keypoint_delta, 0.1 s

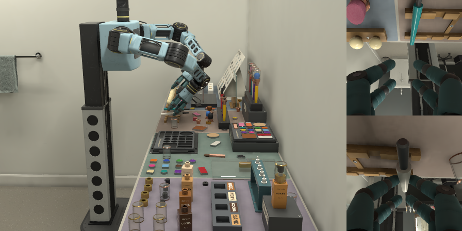R -14 544 2031, -67 74 -2, 2 0 -100, 12, tips 19 -14 131, 19 14 131, -19 10 130, -19 -11 130. L 6 475 2238, -69 72 4, -6 0 -100, 27, tips 19 22 130, 19 -22 131, -19 -22 131, -19 22 131. Base. Camera 1424, 0 27 96, 100 2 0

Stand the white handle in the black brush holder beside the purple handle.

R495486513510508460517508484t500502499i500497499m500500500r500499500 L500500500500500496501500505t500501500i500499500m500500500r500500500 B500500500
